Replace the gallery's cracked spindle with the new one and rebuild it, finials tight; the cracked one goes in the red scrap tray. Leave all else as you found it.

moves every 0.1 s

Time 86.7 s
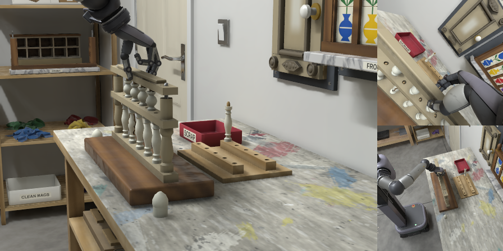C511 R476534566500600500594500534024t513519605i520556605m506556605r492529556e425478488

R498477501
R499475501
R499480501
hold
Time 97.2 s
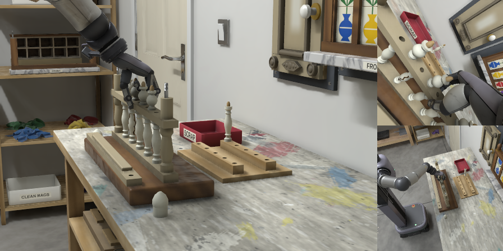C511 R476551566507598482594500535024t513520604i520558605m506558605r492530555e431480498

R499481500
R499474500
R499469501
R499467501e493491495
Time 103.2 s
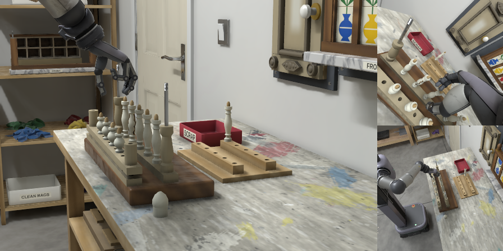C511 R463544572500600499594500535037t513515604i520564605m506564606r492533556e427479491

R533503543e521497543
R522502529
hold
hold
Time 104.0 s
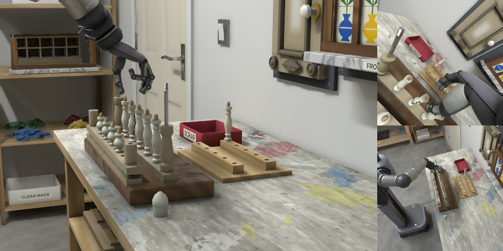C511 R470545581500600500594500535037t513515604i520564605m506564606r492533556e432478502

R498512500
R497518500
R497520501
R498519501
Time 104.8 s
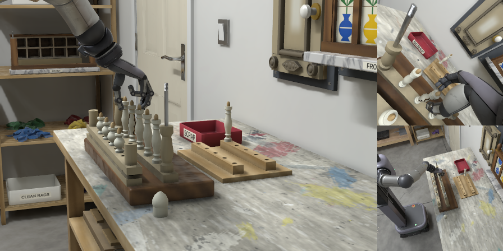C511 R470554581500600500594500535037t513515604i520564605m506564606r492533556e434481504

hold
hold
R499499500t500504500i499496500m499495499
Rt500512500i499488500m499487499
Ri500488500m500488500
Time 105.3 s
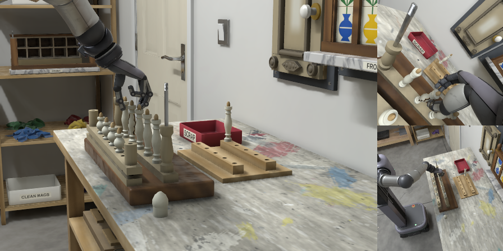C511 R470554581500600500594500535022t513522605i520556605m505556605r492533556e434481504

Rt500501500i500499500m500499500
Rt500505499i500498499m500498499r500501499
Rt500503500i500497500m500497500r500501500
hold
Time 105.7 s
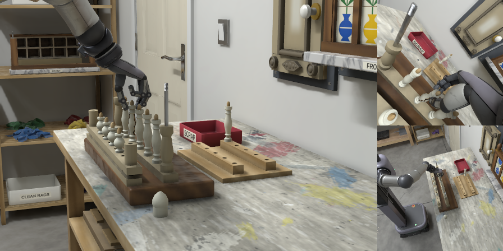C511 R470554581500600500594500535015t513525604i520553605m505553605r492534555e434481504

Rt500501500i500501500m500501500
Rt500507498i499499499m500499499r500500499
Rt501512496i499496498m500496498r500500497
Rt501512496i499494498m500494497
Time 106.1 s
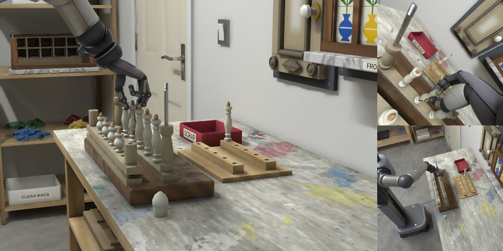C511 R470554581500600500594500535013t513528604i520553605m505553605r492534553e434481504

Rt501512496i499493498m499493497r500500498
Ri499493498r500498500
hold
Rm500494498
Rr500499501
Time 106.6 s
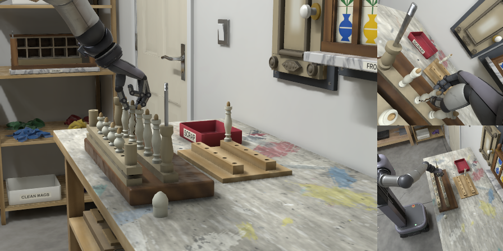C511 R470554581500600500594500535012t513528604i520553605m504552604r492532553e434481504

Rm501495498r500499501
Rr500499501
hold
hold
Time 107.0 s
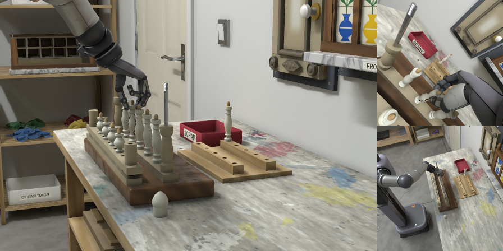C511 R470554581500600500594500535012t513528604i520552605m506552605r492531554e434481504

hold
hold
R499494501
R499488501
R499480501
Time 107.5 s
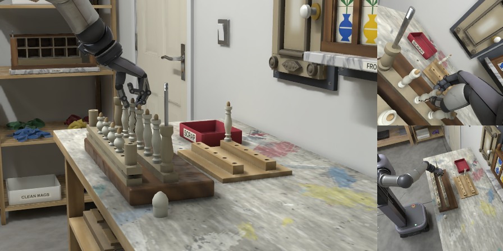C511 R470553581500600500594500535012t513528604i520552605m506552605r492531554e434480503

R501475501
R511469504501502501500e496493498
R523466509504503502500
R538470517508506503500
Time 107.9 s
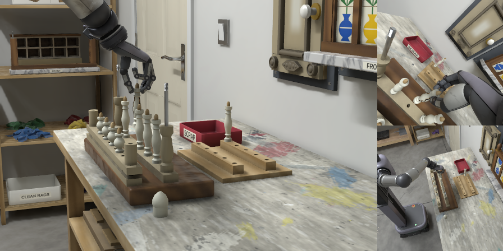C511 R474543582499600502594500533012t513528604i520552605m506552605r492531554e433478503

R547478525513509505500
R545487533519513507500
R538494538523517509500
R528498540526519509500
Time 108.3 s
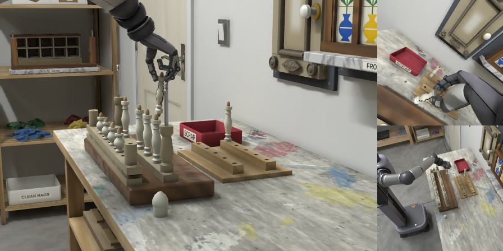C511 R487539593492597522598503519012t513528604i520552605m506552605r492531554e436480510

R520501541527520510500e511519520
R515502541528520510500
R514503541528520510500
R513503541528520510500
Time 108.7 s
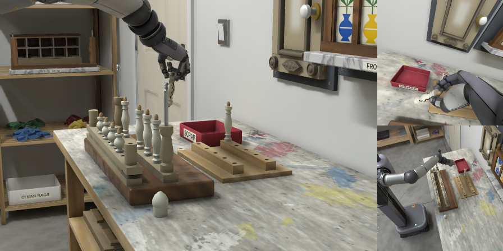C511 R493540607490585552599512500012t513528604i520552605m506552605r492531554e439485517

R513505541528520510500
R512511541528520511500
R511521538526519510500
R508537529519514507500e506534523
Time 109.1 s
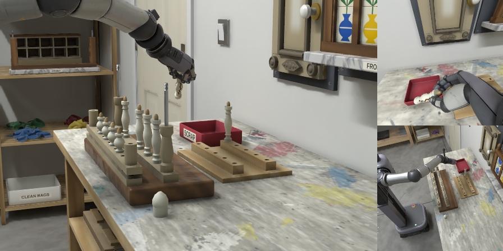C511 R497543620494565576595526484012t513528604i520552605m506552605r492531554e441492525

R504549518512509504500
R501542509506504502500
R499525503
hold
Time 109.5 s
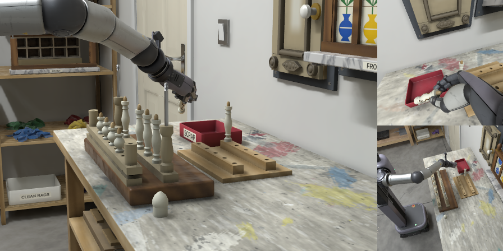C511 R498555624497559581593530482012t513528604i520552605m506552605r492531554e442501529

hold
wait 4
R499499500
hold
hold
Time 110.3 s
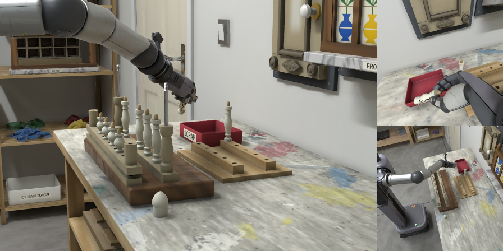C511 R498556623497559581593530482012t513528604i520552605m506552605r492531554e442501530

B504501500
B516504500
B532507500
R503502503 B544509500
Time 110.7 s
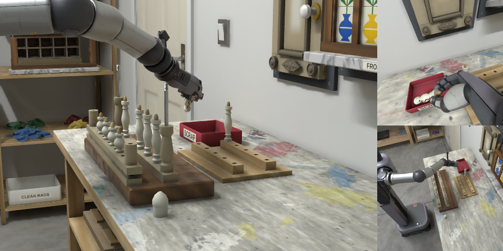C511 R504555628497559581594530482012t513528604i520552605m506552605r492531554e447501533

B546510500
B539508501
B524505501
hold
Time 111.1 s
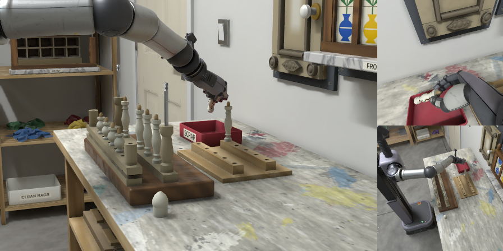C511 R519556637496559581593531482012t513528604i520552605m506552605r492531554e462501542

hold
hold
hold
hold
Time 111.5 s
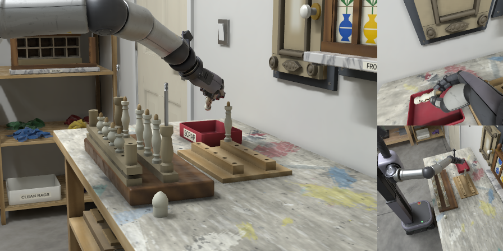C511 R516555636497559581594530482012t513528604i520552605m506552605r492531554e461501542

hold
hold
hold
hold
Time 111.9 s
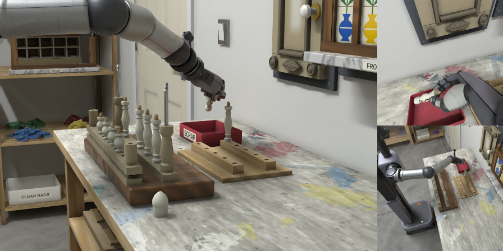C511 R517555636497559581594530482012t513528604i520552605m506552605r492531554e461501542

hold
hold
hold
hold
R498516499
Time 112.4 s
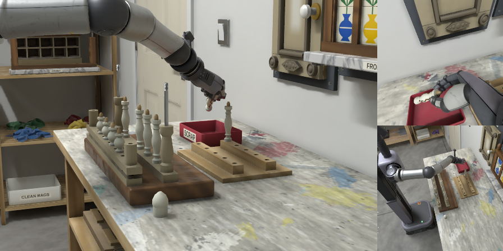C511 R517556636497559581594530482012t513528604i520552605m506552605r492531554e461501542

R497532499
R497543499
R497541500
R498534500
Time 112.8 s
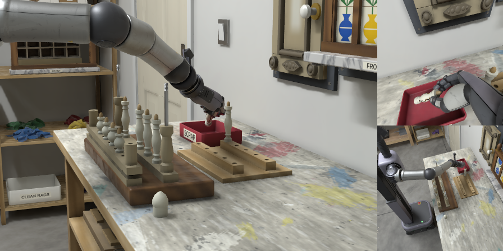C511 R517568636497559581594530482012t513528604i520552605m506552605r492531554e461507544

R498525500
R499515500
R499507500
R499502500
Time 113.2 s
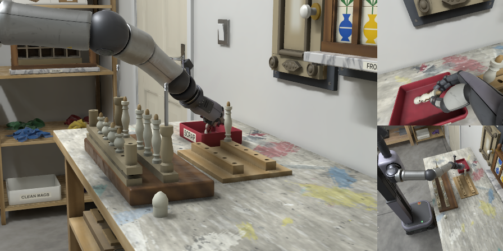C511 R517573636497559581594530482012t513528604i520552605m506552605r492531554e461511545

hold
hold
Rt501509497i499495498m500496498r500499501
Rt500503499i500498499m500499499
Rt500499500i500501500m500501500r500500499
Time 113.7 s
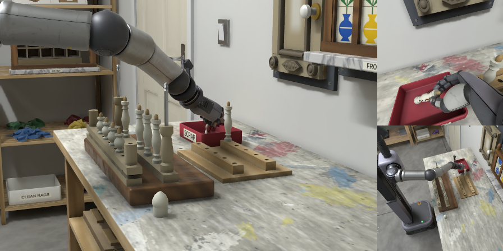C511 R517573635497559581594530482013t512527604i520553605m506553604r492530555e461512545

Rt500498500i500502500m500502500r500501499
Rt500497500i500504500m500503500
Rt500496500i500504500m500504500
Rt500491500i500508500m500509500r500501501
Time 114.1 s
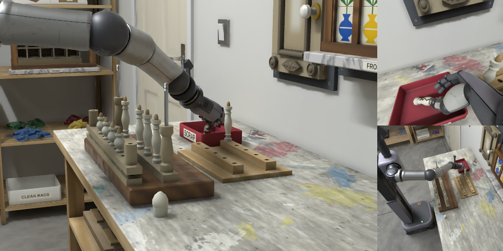C511 R517573635497559581594530482021t512523604i520557605m506557605r492531554e461511545

Rt500491501i500507501m500508501r500502501
hold
hold
Ri500501500
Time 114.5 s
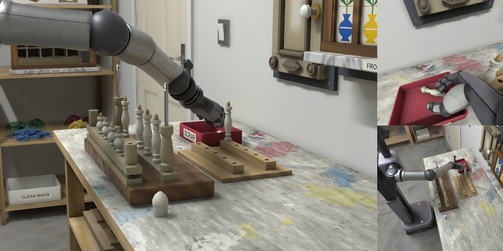C511 R517573635497559581594530482036t512515605i520563606m506564605r492533555e461511545

hold
hold
hold
hold
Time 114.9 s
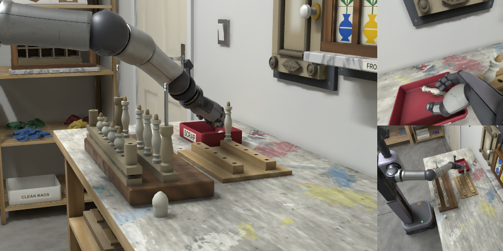C511 R517573635497559581594530482036t512515605i520564606m506564605r492533555e461511545

hold
R499498501
hold
R499495500
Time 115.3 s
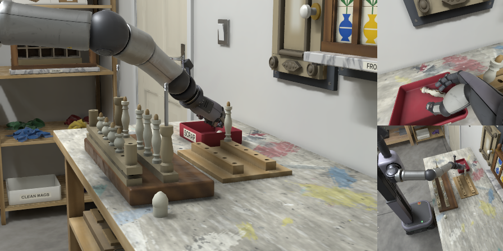C511 R517573636497559581594530482036t512515605i520564606m506564605r492533555e461511545

R499482496
R499466492
R501452488496497498500
R501446486492494496500
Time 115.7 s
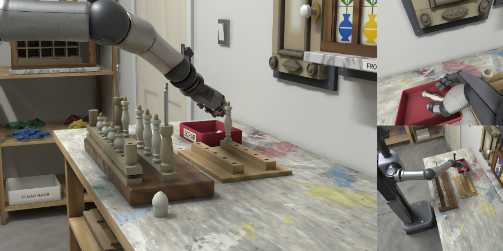C511 R517563633496560580594529482036t512515605i520564605m506564605r492533555e461506542

R503447485485489494500e498461489
R505452485479485492500
R506458486476482491500
R506465487474481490500
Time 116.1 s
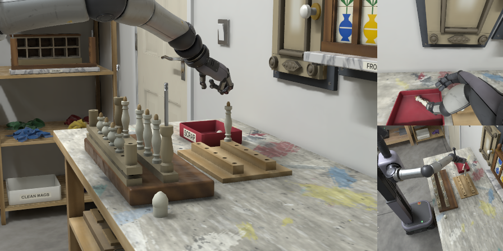C511 R519549628491576564598518492036t512515605i520564606m506564605r492533555e461494539

R506471486474481490500
R507477484473481489500
R508483481473480489500
R508490478473480490500
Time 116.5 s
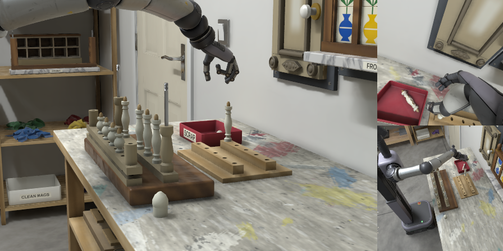C511 R522543621491592538599506509036t512515605i520564606m506564605r492533555e459488541

R510497473473480490500
R511505469474481490500e500499498
R510515470476483490500e501504496
R509522473480486492500
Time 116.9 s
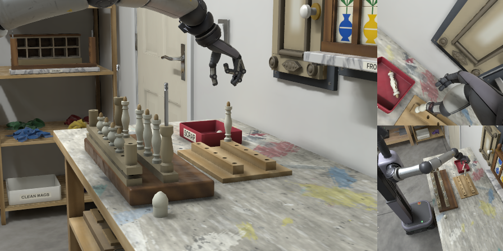C511 R526545611497599510596500528036t512515605i520564605m506564605r492533555e459487541

R505519481486490494500
hold
hold
R499500500
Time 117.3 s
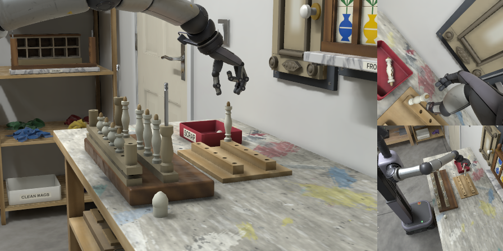C511 R527549607500600500594500535036t512515605i520564605m506564605r492533555e459489540

hold
hold
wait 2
R498507501
R499516501
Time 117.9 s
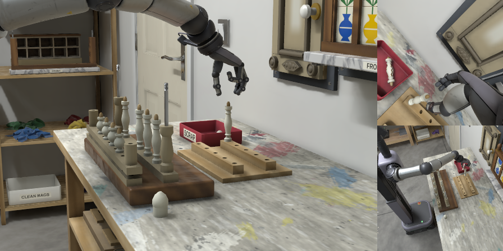C511 R527550607500600500594500535036t512515605i520564606m506564605r492533555e460489541

R499521501
R499522501
R499519501
R499516501
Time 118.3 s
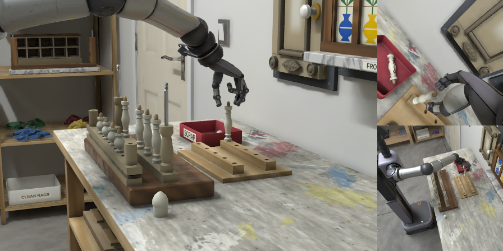C511 R527557608500600500594500535036t512515605i520564605m506564605r492533555e460492542

hold
R498506501
hold
R498500500
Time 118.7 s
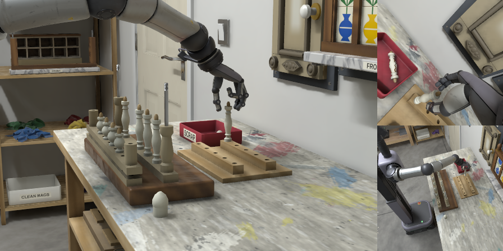C511 R527559608500600500594500535036t512515605i520564606m506564605r492533555e460493542

hold
hold
Rt501506500i500495500m499495500
Rt501513500i500487500m499487500
Rt500510500i500490500m500490500
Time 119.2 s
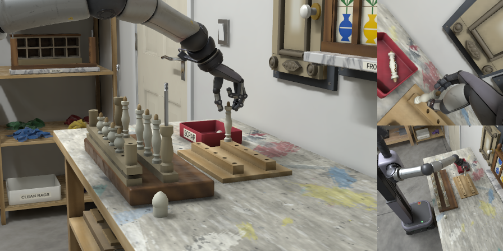C511 R527559608500600500594500535020t513523605i520556606m505556606r492533555e460493542

Rt500507498i499497499m500497499
Rt500503500i500496500m500497500
Rt500504499i499496499m500497499
Rt501509498i499493499m500494498r500501498
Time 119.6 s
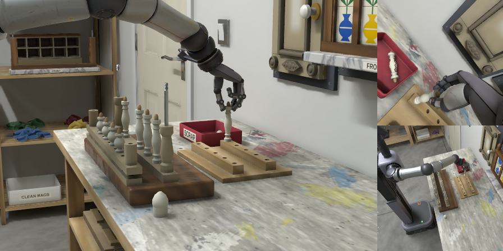C511 R527559608500600500594500535014t512526605i520552605m505552605r492533555e460493542

Rt501515495i499493498m500493497r500500497
hold
Ri499493497m500493497r500500498
Rr500500498
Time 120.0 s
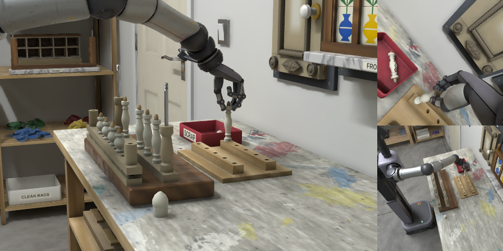C511 R527559608500600500594500535012t512527604i520551605m506552605r492533552e460493542

Rr500500498
Rr500499502
hold
hold
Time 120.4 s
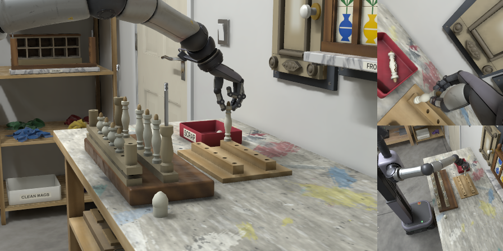C511 R527559608500600500594500535012t512527604i520551605m506552605r492533553e460493542

Rt502514495r500499501
Rr500499501
Rr500499501
Rr500499501
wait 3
R499494500
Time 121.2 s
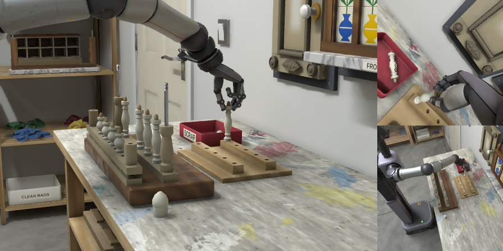C511 R527559608500600500594500535012t512527604i520551605m506552605r492531555e460493542

R499489500
R499482500
R498476500
R498466501e498488496
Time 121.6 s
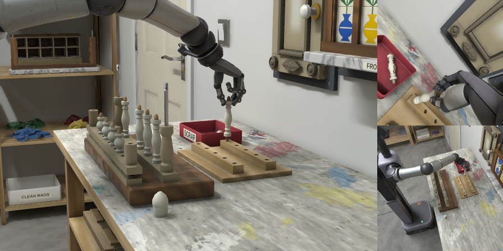C511 R527555607500600500594500535012t512527604i520551605m506552605r492531555e460491542

R499459501e497486495
R499466500
R499478500
hold
